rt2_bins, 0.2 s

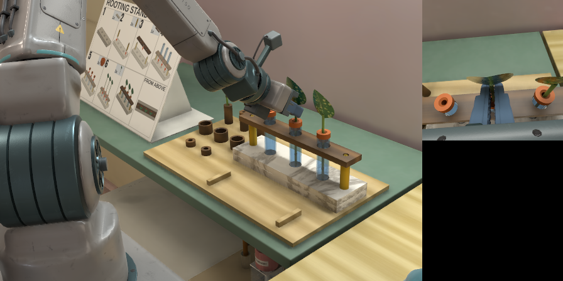R 615 144 163, 79 -1 -61, -1 -100 0, 5. Camera -136 -553 624, 55 70 -45, 77 -64 -7

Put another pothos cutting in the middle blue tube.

0 127 128 126 128 128 128 240
